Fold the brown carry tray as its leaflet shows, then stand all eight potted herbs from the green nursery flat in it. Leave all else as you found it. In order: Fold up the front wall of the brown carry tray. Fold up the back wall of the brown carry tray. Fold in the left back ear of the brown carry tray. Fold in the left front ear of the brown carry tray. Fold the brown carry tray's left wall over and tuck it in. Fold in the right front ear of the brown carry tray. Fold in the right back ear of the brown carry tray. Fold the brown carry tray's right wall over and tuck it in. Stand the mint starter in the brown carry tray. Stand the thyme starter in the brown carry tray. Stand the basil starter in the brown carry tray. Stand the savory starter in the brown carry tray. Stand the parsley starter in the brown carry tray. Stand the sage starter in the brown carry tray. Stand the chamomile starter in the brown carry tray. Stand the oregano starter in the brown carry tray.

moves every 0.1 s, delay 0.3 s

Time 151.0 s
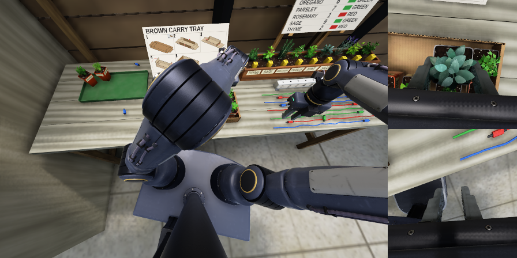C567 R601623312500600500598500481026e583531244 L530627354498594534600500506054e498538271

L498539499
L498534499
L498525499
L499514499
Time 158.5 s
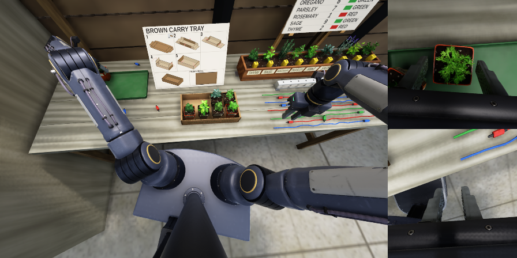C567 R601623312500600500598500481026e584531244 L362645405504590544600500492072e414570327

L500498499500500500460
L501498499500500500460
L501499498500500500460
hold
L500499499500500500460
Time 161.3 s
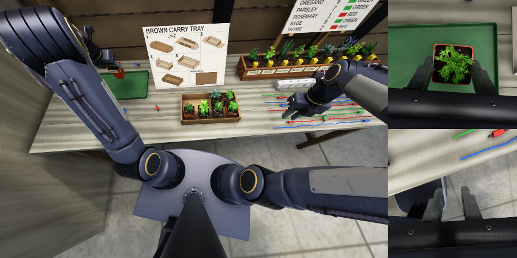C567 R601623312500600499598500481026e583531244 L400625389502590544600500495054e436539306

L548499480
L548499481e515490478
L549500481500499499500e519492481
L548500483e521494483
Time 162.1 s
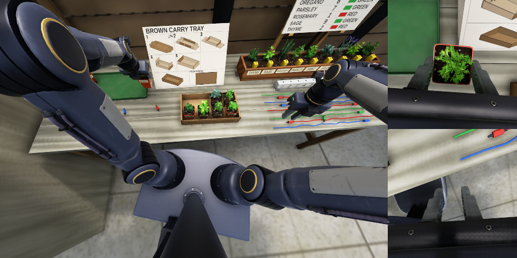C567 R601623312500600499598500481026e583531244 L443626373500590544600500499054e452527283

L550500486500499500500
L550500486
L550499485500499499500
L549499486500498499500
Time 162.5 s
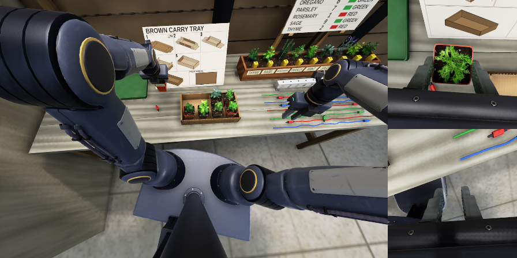C567 R601623312500600499598500481026e583531244 L462626367499590544600500501054e462527279

L550500486
L549500486500499500500
L549500485
L549499486e532513482
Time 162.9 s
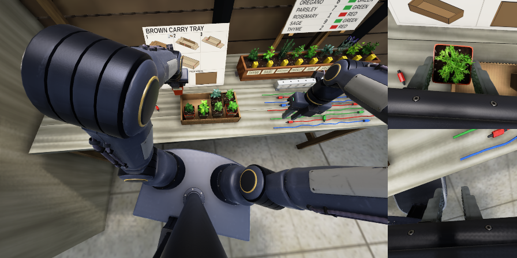C567 R601623312500600500598500481026e583531244 L483626361498590544600500503054e477529272

L544500487500499499500
L534500490
L521499493
L509499496
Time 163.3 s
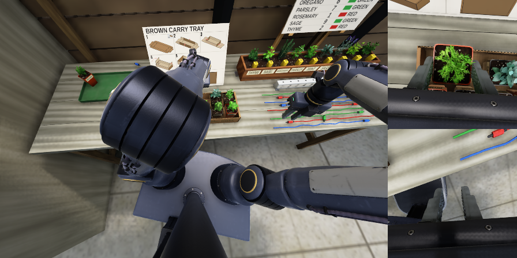C567 R601623312500600500598500481026e583531244 L504626355498590544600500504054e491533264

L501499499500500500500
hold
hold
L498516499
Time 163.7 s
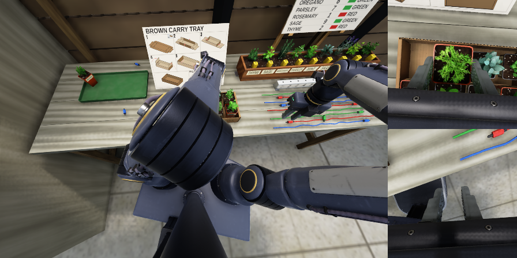C567 R601623312500600500598500481026e583531244 L512626353498590544600500505054e496537260

L498533499
L499540499
L499534499
L499524499
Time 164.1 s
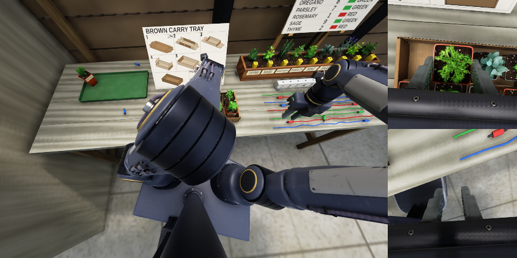C567 R601623312500600500598500481026e583531244 L512631353497590544600500505054e498537262

L498514499
L499505499
hold
hold
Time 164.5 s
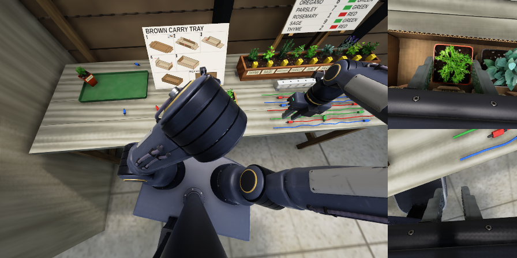C567 R601623312500600500598500481026e583531244 L512644353498590544600500505054e503541268

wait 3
L498500499
hold
hold
L498500500500500500510
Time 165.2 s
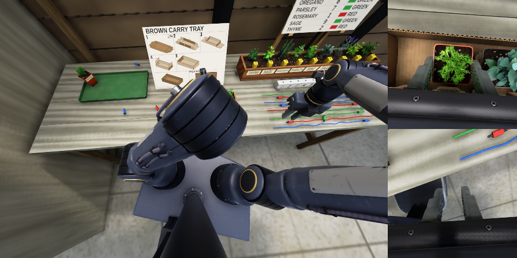C567 R601623312500600500598500481026e583531244 L512645353498590544600500505054e503541269

L498500500500500500507
hold
L498500499
hold
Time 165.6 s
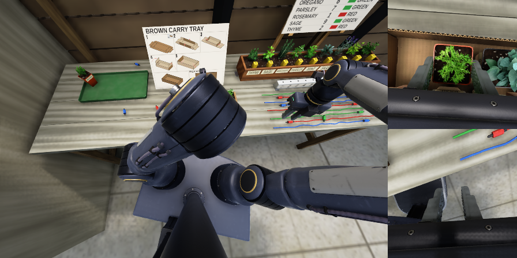C567 R601623312500600500598500481026e583531244 L512645353498590544600500505054e503541270

hold
hold
hold
L499496499
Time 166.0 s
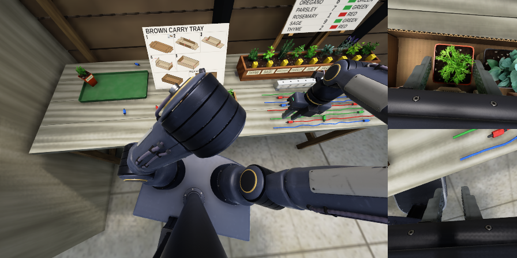C567 R601623312500600500598500481026e583531244 L512645353498590544600500505061e503541270

L499491499
L499480500
L499466500
L494458500500499500500
L485457502500497500500
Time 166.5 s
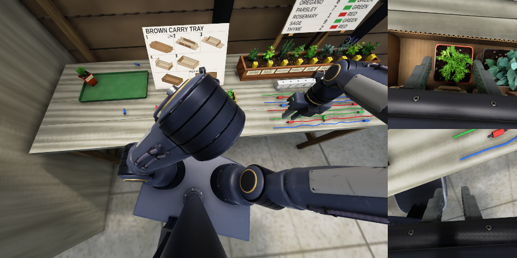C567 R601623312500600500598500481026e583531244 L512641353498590544600500505061e501540267

L472466506500495500500e485492491
L457483509500492500500e488494501
L448497510500490500500
L444501511500489500500
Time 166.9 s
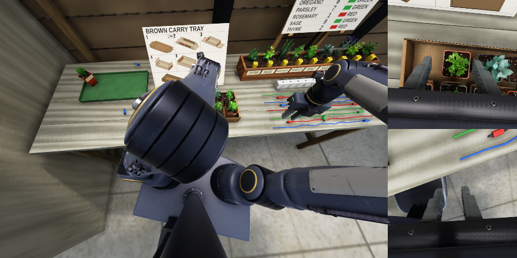C567 R601623312500600500598500481026e583531244 L508626354497590544600500508061e495536262

L445501510500490501500
L446500510501490501500
L446500510501490500500
L445500510500490500500
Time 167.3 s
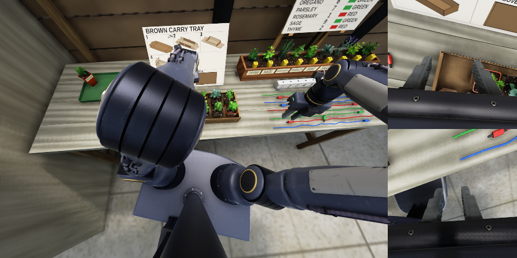C567 R601623312500600500598500481026e583531244 L486624359491590542598500522061e490533265

L444501511500490500500
L446500511500490501500
L447500510500490501500
L447500509500490500500
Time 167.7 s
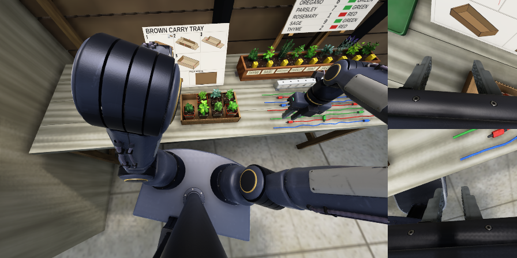C567 R601623312500600500598500481026e583531244 L464624364485590541593500536061e483531272

L445500510501490500500
L445501510501490500500
L446501510500490500500
L446500510500489500500
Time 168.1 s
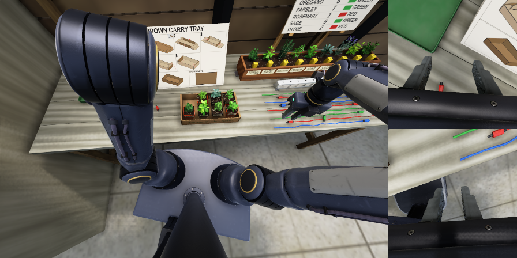C567 R601623312500600500598500481026e583531244 L438625369478590538586500550061e474530285

L447500510500490501500
L447500510501490501500e483510528
L446500510501490500500e482511529
L445500510500490500500
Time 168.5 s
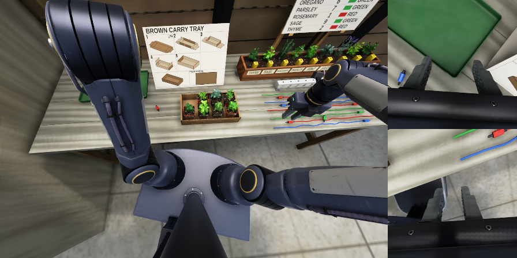C567 R601623312500600500598500481026e583531244 L418625373473590534579500562061e468531293

L446500510500490500500
L446501510500490500500
L448500510501490500500
L447500510501490500500
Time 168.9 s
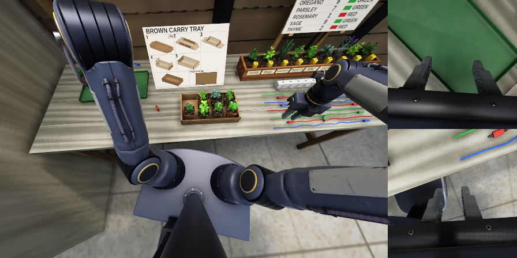C567 R601623312500600500598500481026e583531244 L392626379468590529567500574061e457538309

L446500509501490501500
L446500509500490501500
L460500507500493500500
L479500503
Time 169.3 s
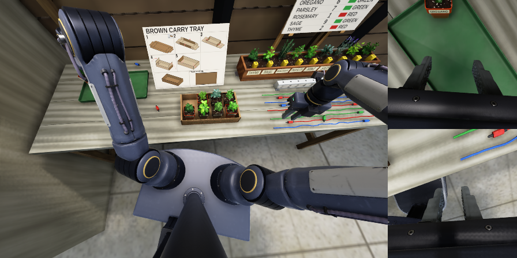C567 R601623312500600500598500481026e583531244 L373626383465590525557500582061e449544317

hold
hold
hold
hold
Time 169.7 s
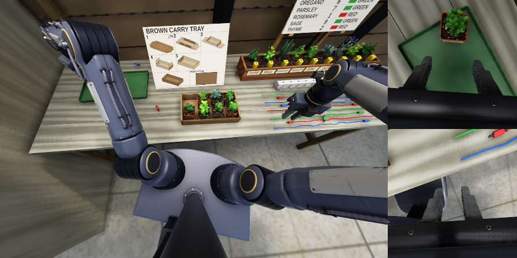C567 R601623312500600500598500481026e584531244 L359627385463590522550500586061e440553325

hold
L501498499
hold
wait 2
L486509507500500500511
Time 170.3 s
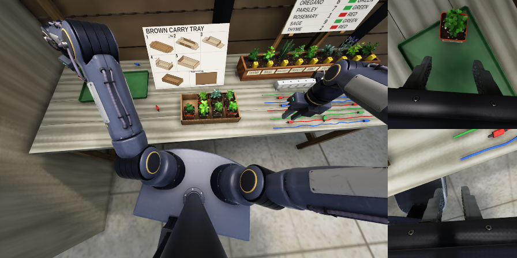C567 R601623312500600500598500481026e583531244 L359626386462590522551500586061e440553325

L472519515
L468527517
L472527515
L479525511
